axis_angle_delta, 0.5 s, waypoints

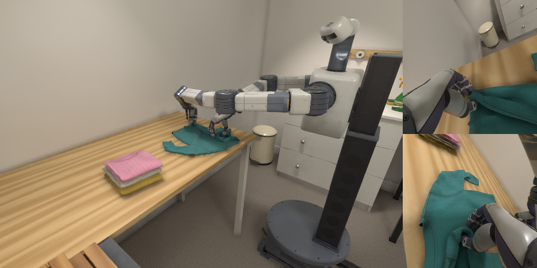R 476 264 814, 0 0 -100, 79 61 0, 26, tips 15 27 124, 21 67 125, 4 67 125, -13 67 122, -27 69 110. L 713 187 805, 0 0 -100, -33 95 0, 19, tips 15 -32 123, 21 -66 125, 4 -66 125, -12 -63 122, -27 -65 109. Base. Camera -99 1161 1315, 55 -72 -42, -79 -61 1

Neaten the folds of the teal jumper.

right position: 0.0 0.0 0.0; gripper: 2.0; thumb: 0.0 0.4 0.0; index: 0.0 -0.2 0.0; middle: 0.0 -0.2 0.0; ring: 0.0 -0.6 0.0; little: 0.0 -0.6 0.0
left gripper: 1.8; thumb: 0.0 0.0 0.1; index: 0.0 0.0 0.1; middle: 0.0 0.1 -0.1; ring: 0.0 0.2 0.0; little: 0.0 0.2 0.0
base: 0.0 0.0 0.0
